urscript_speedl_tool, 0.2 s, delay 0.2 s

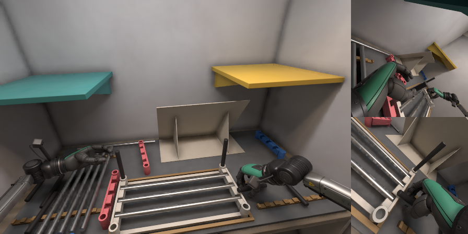R 244 496 394, 0 100 2, -30 -2 95, 24, tips 15 27 125, 24 66 125, 6 66 125, -10 41 66, -21 39 59. L -264 379 455, 98 0 -20, -20 -8 -98, 27, tips 15 -26 125, 24 -68 125, 6 -68 126, -10 -40 66, -21 -39 59. Base. Head 22 23. Camera 533, -1 44 90, 100 3 0

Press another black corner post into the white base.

speedl(in_tool([0.000, 0.002, 0.025, 0.00, 0.00, 0.00]), a=5) # right
rq_move(192) # right
set_thumb([0.000, 0.000, 0.000]) # right
set_index([0.000, 0.000, 0.000]) # right
set_middle([0.000, 0.000, 0.000]) # right
set_ring([0.000, 0.000, 0.000]) # right
set_little([0.000, 0.000, 0.000]) # right
speedl(in_tool([0.000, 0.000, 0.000, 0.00, 0.00, 0.00]), a=5) # left
rq_move(183) # left
set_thumb([0.000, 0.000, 0.000]) # left
set_index([0.000, 0.000, 0.000]) # left
set_middle([0.000, 0.000, 0.000]) # left
set_ring([0.000, 0.000, 0.000]) # left
set_little([0.000, 0.000, 0.000]) # left
set_base([-0.002, 0.000, 0.00])
set_head([0.00, 0.00])
